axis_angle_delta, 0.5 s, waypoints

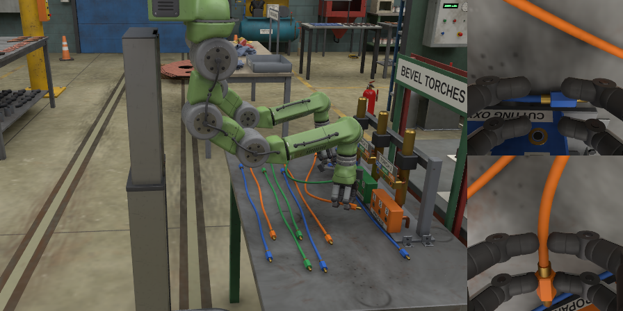R 504 -150 53, 4 -2 -100, 56 83 0, 4, tips 19 -11 131, 18 9 131, -18 14 130, -18 -14 130. L 584 276 36, 20 0 -98, 2 100 0, 22, tips 18 19 131, 18 -19 131, -18 -19 131, -18 19 131. Base. Camera -17 -1445 738, 12 93 -36, 99 -12 1

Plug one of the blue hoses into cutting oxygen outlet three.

right position: 2.7 1.9 -1.0; rotation: -0.01 0.01 1.00 29.8; gripper: 0.0; thumb: 0.0 0.9 -0.6; index: 0.0 -1.5 -0.9; middle: 0.0 -1.2 -0.7; ring: 0.0 1.3 -0.7
left position: 0.0 0.0 0.0; rotation: -0.23 -0.95 0.22 0.2; gripper: 2.3; thumb: 0.0 0.0 0.0; index: 0.0 -0.1 0.0; middle: 0.0 -0.1 0.0; ring: 0.0 0.1 0.0
base: 0.0 0.0 0.0
